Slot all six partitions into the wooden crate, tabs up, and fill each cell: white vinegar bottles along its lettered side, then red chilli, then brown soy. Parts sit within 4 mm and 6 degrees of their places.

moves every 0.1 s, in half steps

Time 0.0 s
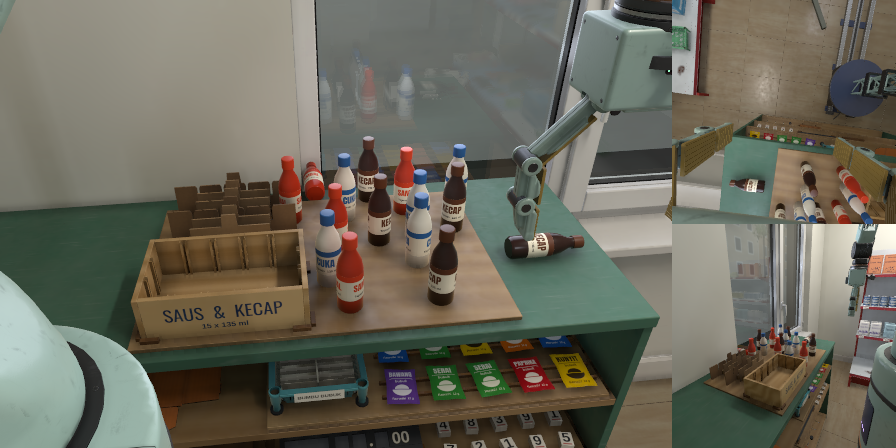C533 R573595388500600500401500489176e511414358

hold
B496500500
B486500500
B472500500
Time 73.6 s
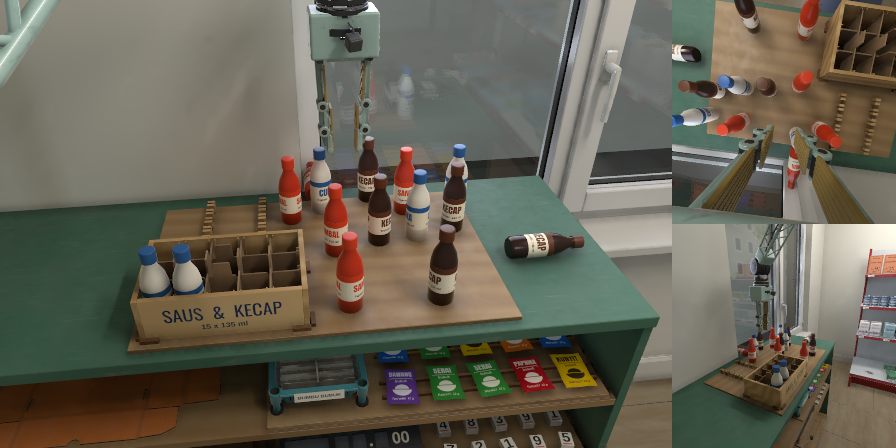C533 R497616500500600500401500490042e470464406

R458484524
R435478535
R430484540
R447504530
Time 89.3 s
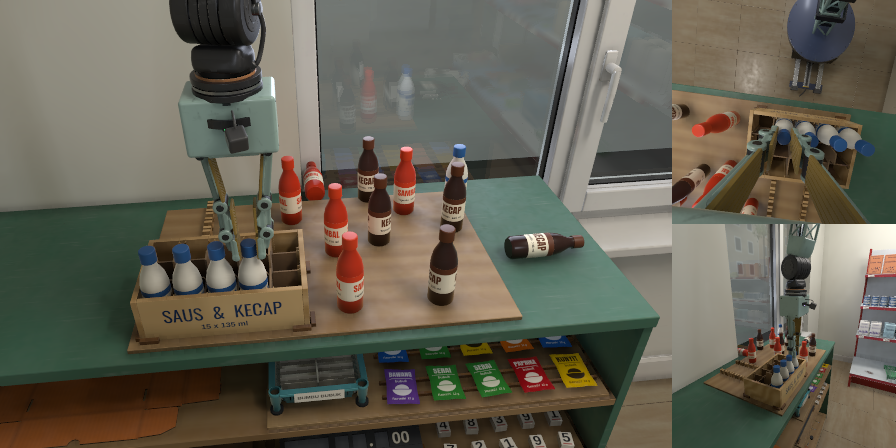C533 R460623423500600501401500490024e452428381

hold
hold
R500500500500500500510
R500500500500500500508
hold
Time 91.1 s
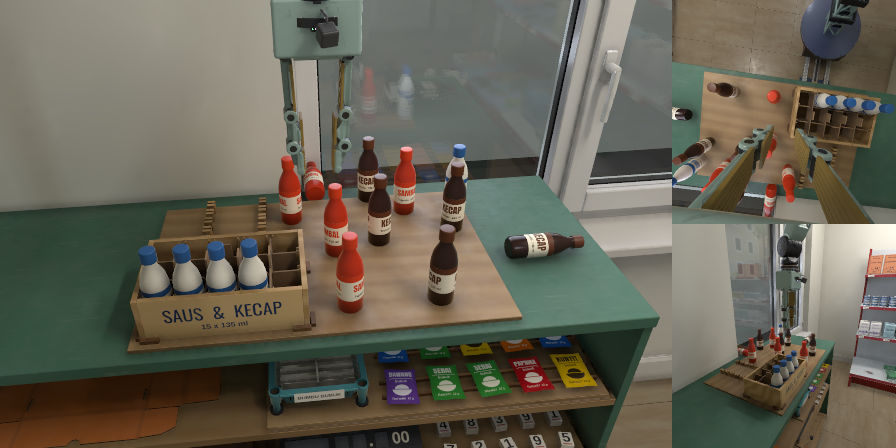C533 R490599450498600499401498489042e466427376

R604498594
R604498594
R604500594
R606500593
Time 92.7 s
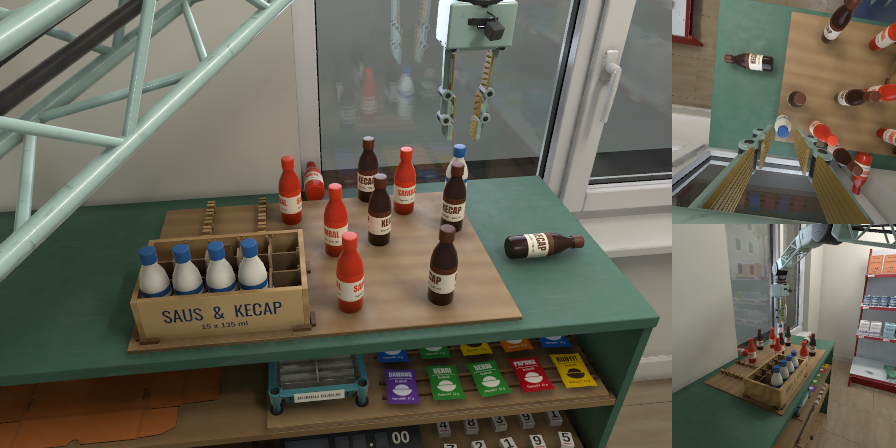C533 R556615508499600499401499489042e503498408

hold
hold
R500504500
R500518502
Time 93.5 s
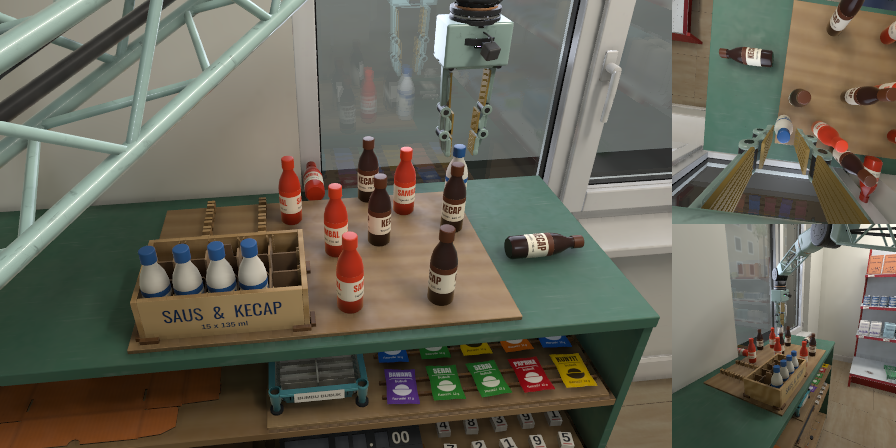C533 R556624508500600500401500489042e504502409

R500508500500500498460
R500498500500500500463
hold
hold
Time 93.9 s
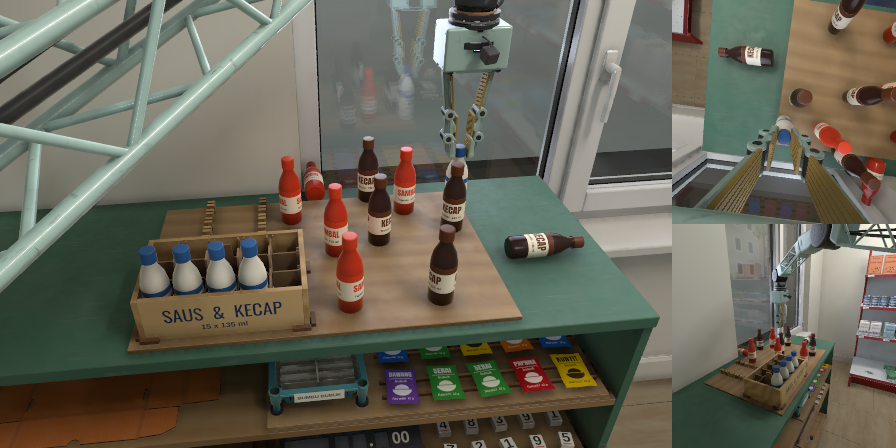C533 R556625508500600500401500489024e504502410

R498496500
R500478500
R500450500
R500410500
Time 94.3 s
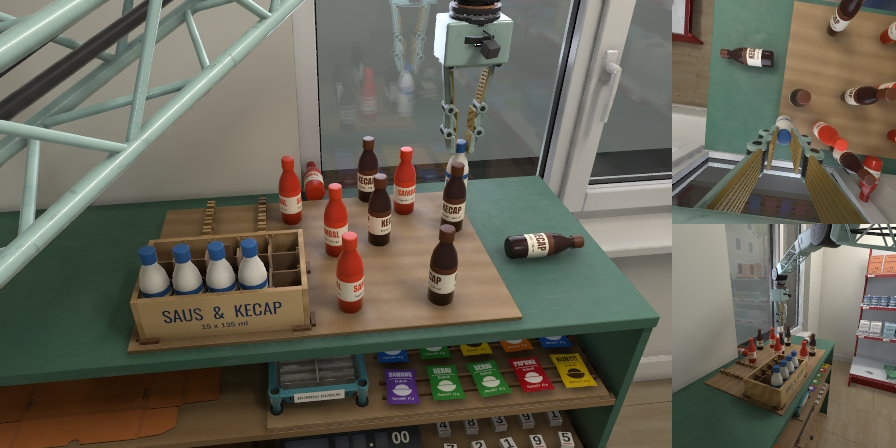C533 R556620508500600500401500489024e503499409

R498384498
R493370495
R486370485
R471392469
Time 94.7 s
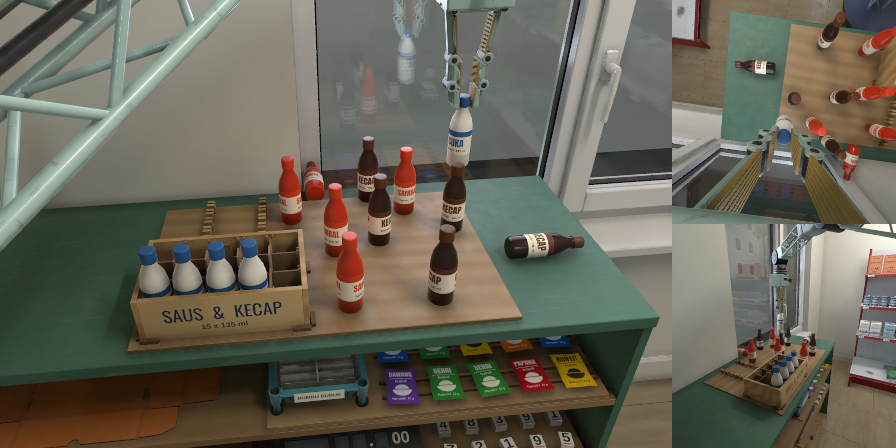C533 R555595507500600501401501489024e500485404

R457414454
R444434442
R432448431
R423460422
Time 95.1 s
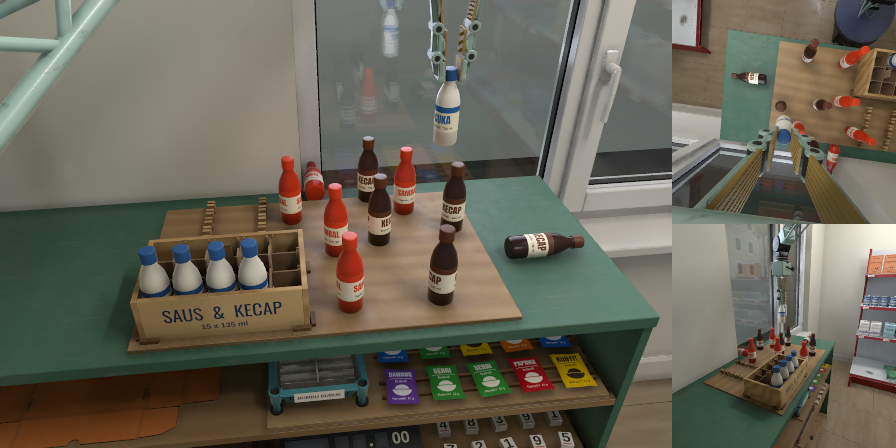C533 R544580496501600502401501489024e492459394

R415472414
R408478407
R405488403
R405492401
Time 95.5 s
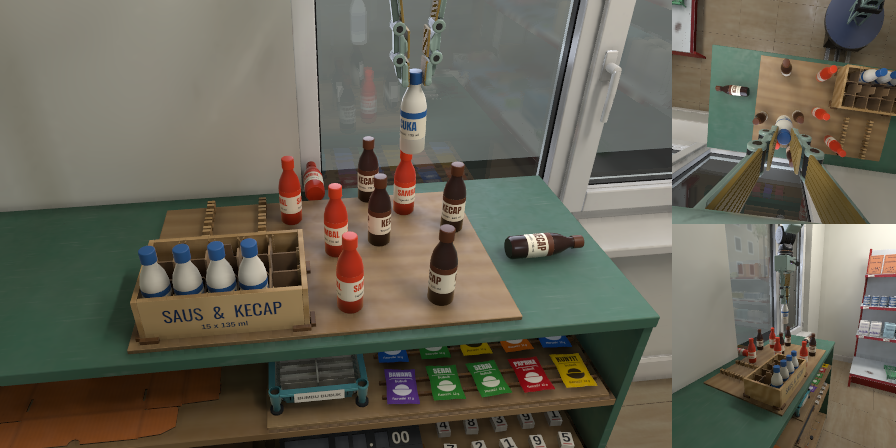C533 R525576477502600503401502490024e480436380

R403498402
R403498402
R403500402
R405502401
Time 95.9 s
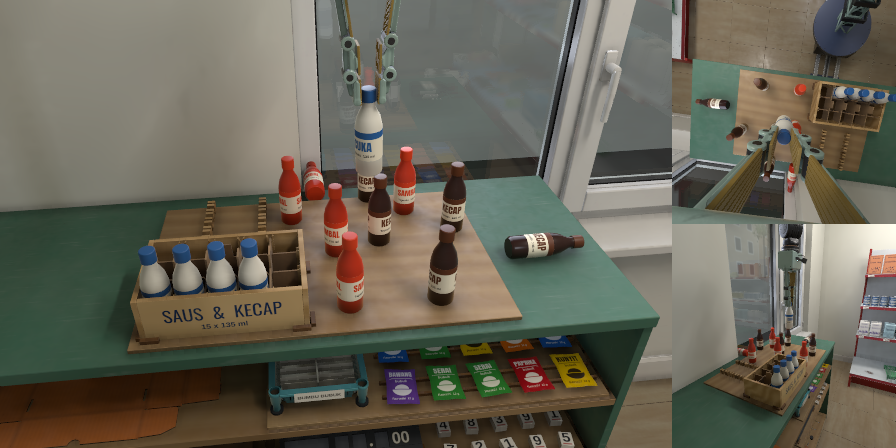C533 R504576456502600502401502490024e468420367

R405510403
R406518405
R408534407
R414550412
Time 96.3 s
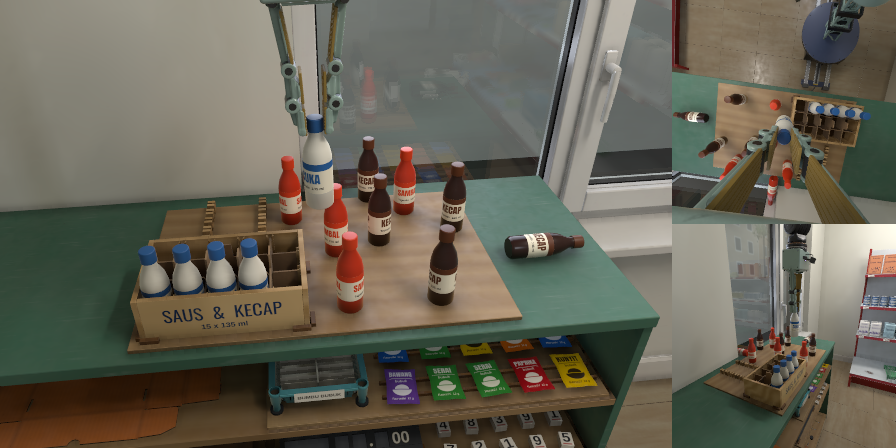C533 R484580436502600502401502490024e458410357

R432572431
R453586451
R475578472
R489556489
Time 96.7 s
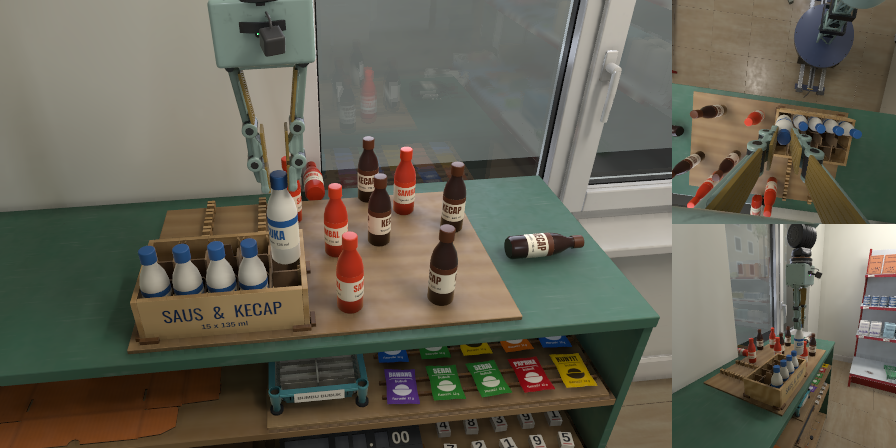C533 R473596425501600500401501490024e455413362

R498528498
R500512502
hold
hold
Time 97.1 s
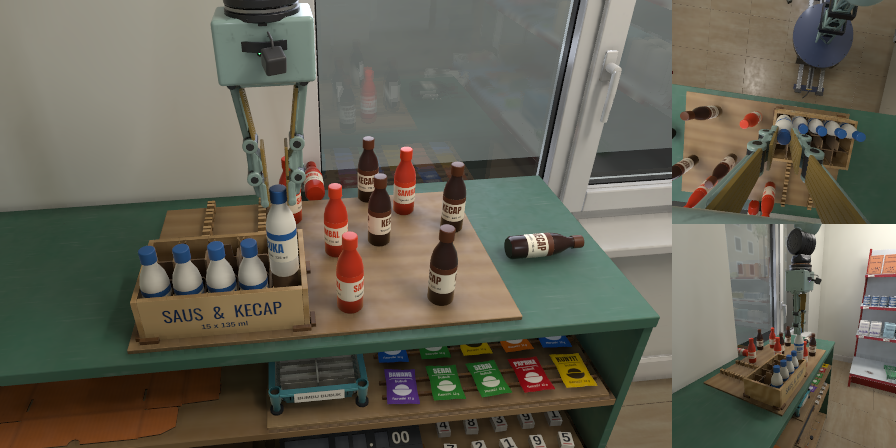C533 R473600425500600500401500489024e456415365

R500516500
R500534502
R500550504
R500554500
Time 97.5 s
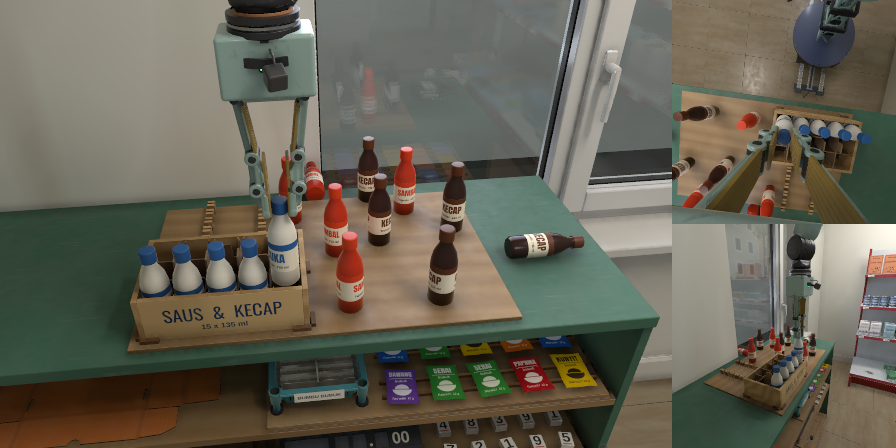C533 R473606425500600499401500489024e458419369

R500562500
R500568500
R500560500
R500546500
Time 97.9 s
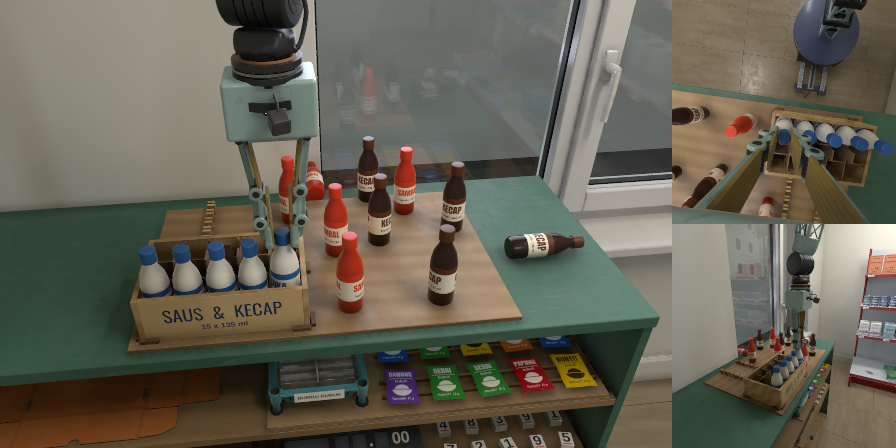C533 R473620425500600499401500489024e460428379

R500524500
hold
hold
hold
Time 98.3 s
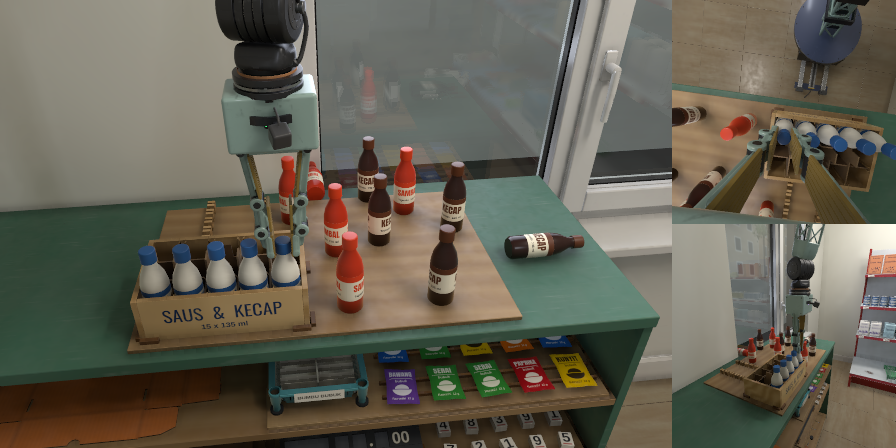C533 R473623425500600500401500489024e461430381

R500500500
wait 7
R500500500500500500510
R500500500500500500508
hold
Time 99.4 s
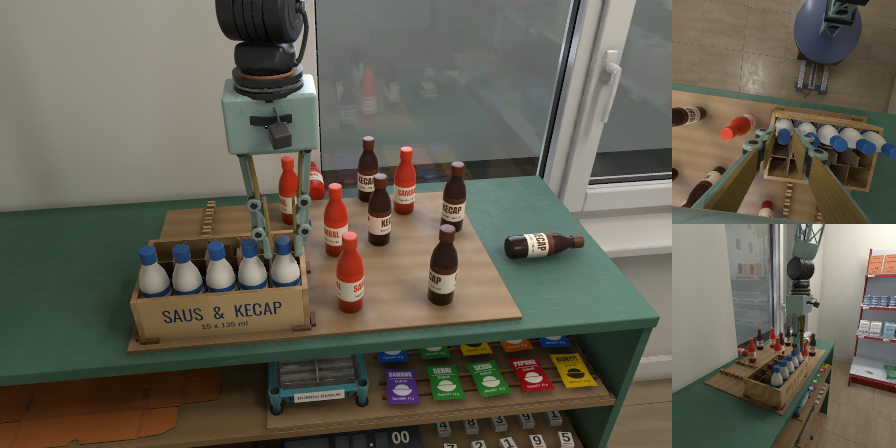C533 R473623425500600500401500489032e461430381

hold
R500494500
R500474500
R506446501
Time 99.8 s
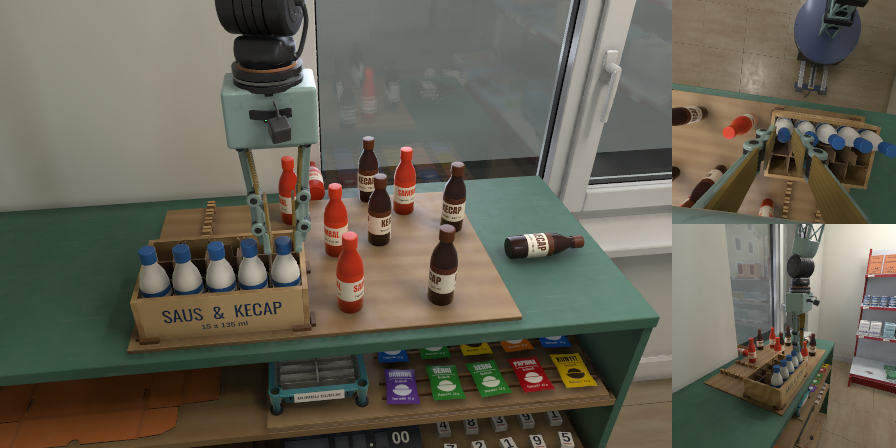C533 R473619425500600500401500489032e460428379

R523412504
R545398507500500500510
R576424514
R599472520
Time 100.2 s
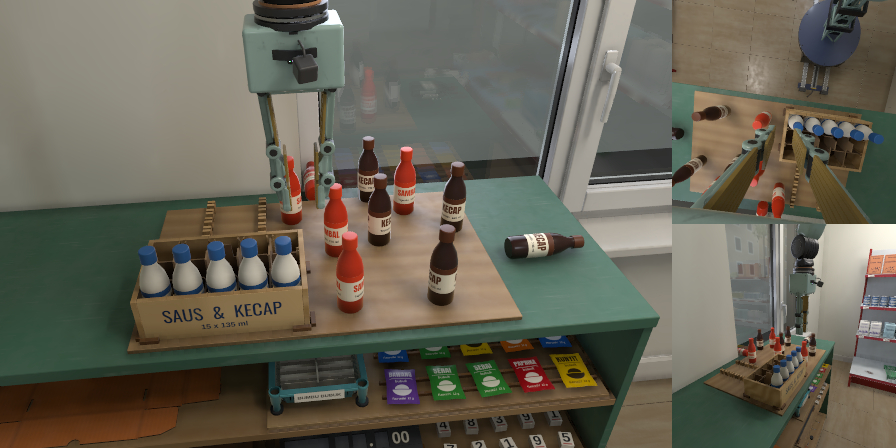C533 R485602427500600501401500489041e462418367

R599526522
R578556516
R545566509
R518558502
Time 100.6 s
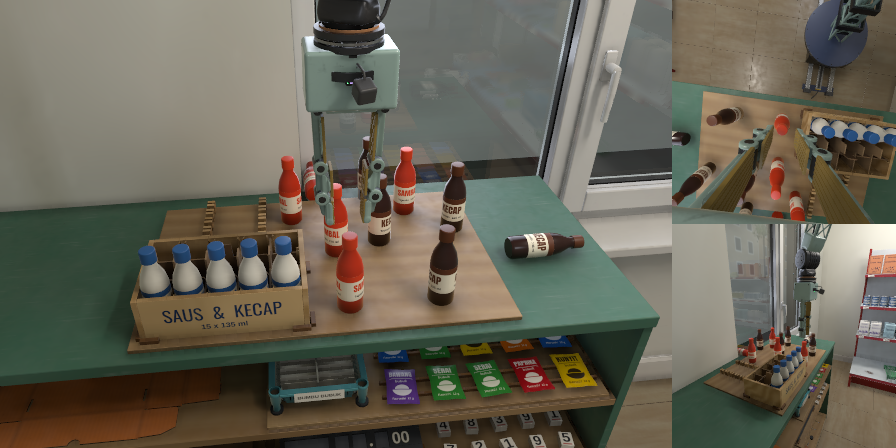C533 R499613430498600499401498489042e474427373

R504534500
R502514500
hold
hold
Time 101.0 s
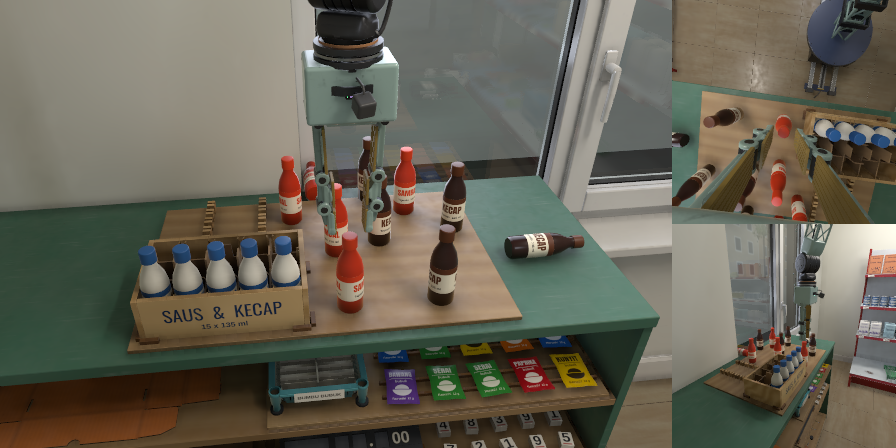C533 R499616430500600500401500489042e475429375

R500506500
R500520500
R502538500
R502544500
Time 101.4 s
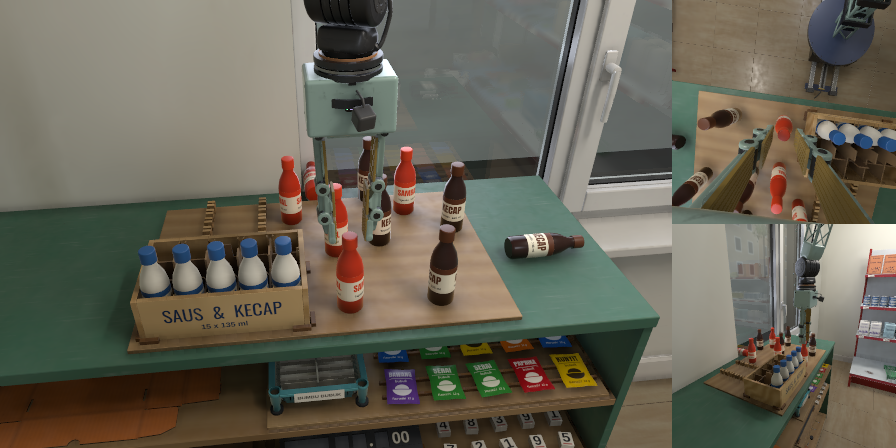C533 R499621430500600500401500489042e476432378

R502538500500500500460
R500522498500500500460
R500508500502500500460
R500498500502500500464
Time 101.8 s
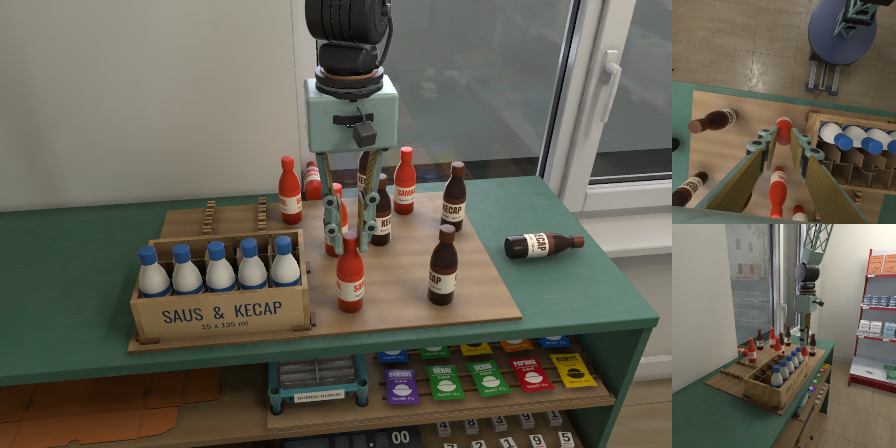C533 R499625430500600500401500489024e478435381

hold
hold
R500494500
R500476500
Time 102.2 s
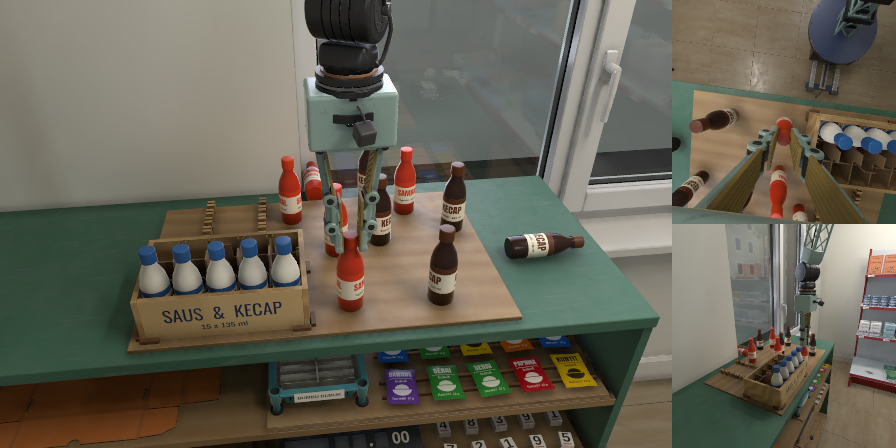C533 R499624430500600500401500489024e478435380

R498450500
R494412499
R490384499
R478368500
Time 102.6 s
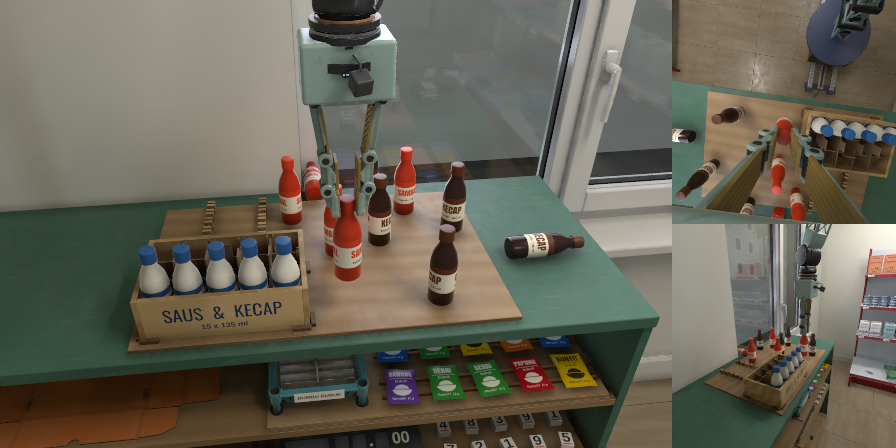C533 R498605430500600501401500489024e473424370

R462368502
R440378502
R420390502
R398414505
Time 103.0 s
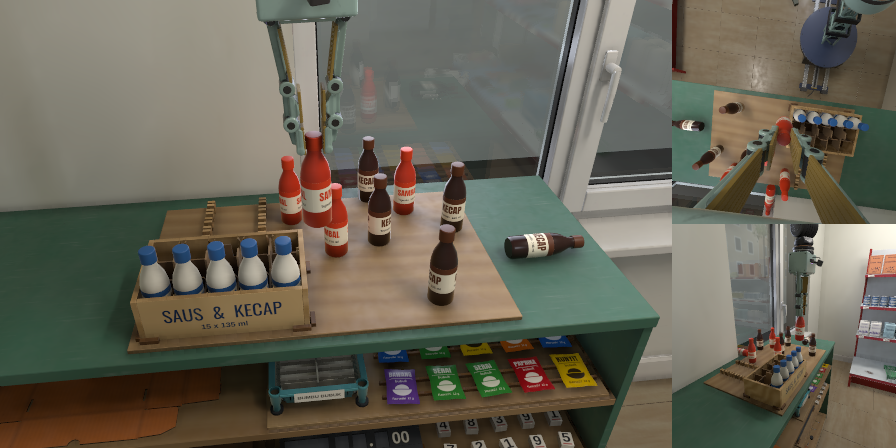C533 R484580430501600501401501490024e460410355

R380438505
R368464504
R362484502
R360502503
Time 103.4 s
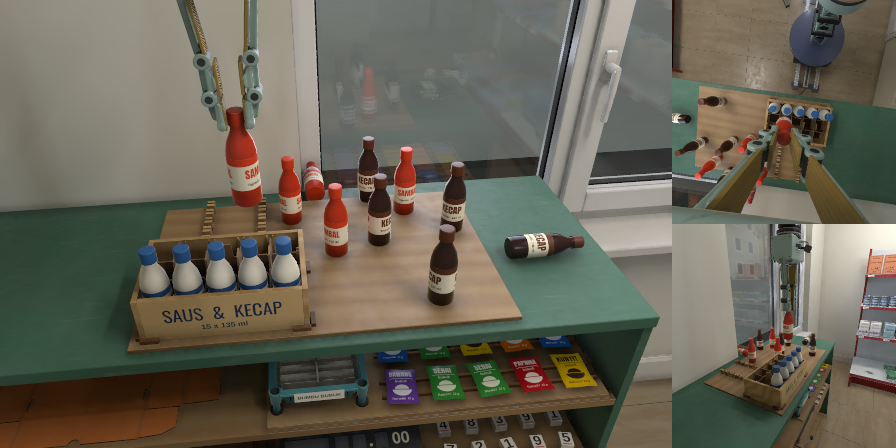C533 R457573431502600501401502490024e444404349

R360514505
R363528502
R371546501
R394570501
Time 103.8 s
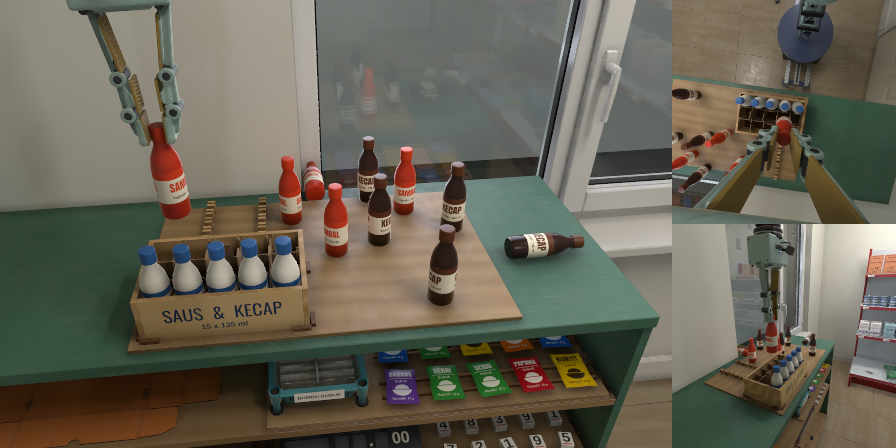C533 R429580432502600500401502490024e430405353

R422584502
R458576502
R484556500
R498532498
